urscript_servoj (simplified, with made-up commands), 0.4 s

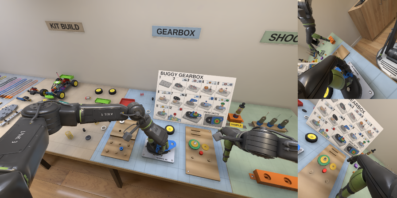R joints 94 59 -117 122 40 -59 83, 458 -232 112, -1 -1 -100, 100 -1 -1, 96, tips 15 -13 123, 24 105 124, 6 106 125, -10 40 66, -21 39 59. L joints 72 36 -93 96 -77 51 127, 413 42 65, 1 -2 -100, 20 98 -1, 9, tips 15 -35 124, 24 -59 125, 5 -59 125, -10 -43 56, -22 -41 51. Torso joints 453. Base. Camera 106 17 631, 74 16 -65, 21 -98 0
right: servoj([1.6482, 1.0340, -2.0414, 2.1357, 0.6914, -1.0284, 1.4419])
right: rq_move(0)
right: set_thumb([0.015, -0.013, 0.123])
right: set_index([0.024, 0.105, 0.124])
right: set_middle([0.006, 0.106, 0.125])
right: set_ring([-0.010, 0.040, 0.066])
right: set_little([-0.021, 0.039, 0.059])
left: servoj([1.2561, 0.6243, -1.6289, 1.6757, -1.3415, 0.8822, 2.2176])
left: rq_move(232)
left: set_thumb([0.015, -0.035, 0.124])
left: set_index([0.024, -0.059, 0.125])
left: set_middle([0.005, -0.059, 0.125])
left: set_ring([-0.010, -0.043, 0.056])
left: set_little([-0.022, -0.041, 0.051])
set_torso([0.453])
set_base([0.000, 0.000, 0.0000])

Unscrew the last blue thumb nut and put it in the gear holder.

right: set_thumb([0.015, -0.012, 0.123])
left: servoj([1.2519, 0.5726, -1.6048, 1.5924, -1.2631, 1.0023, 2.0114])
left: rq_move(212)
left: set_thumb([0.016, -0.031, 0.124])
left: set_index([0.024, -0.064, 0.125])
left: set_middle([0.005, -0.063, 0.125])
left: set_little([-0.021, -0.041, 0.051])
set_base([0.000, 0.000, -0.0003])
